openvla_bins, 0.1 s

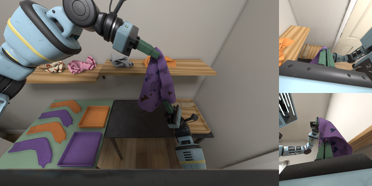R 123 40 435, -53 -78 -33, 43 -59 69, 2. L 50 -126 295, 89 35 30, -6 73 -68, 2. Base. Head 0 42. Camera 679, 0 -74 -67

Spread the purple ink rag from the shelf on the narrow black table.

129 131 129 121 129 120 8 122 133 130 120 123 124 8 128 128 128 128 128
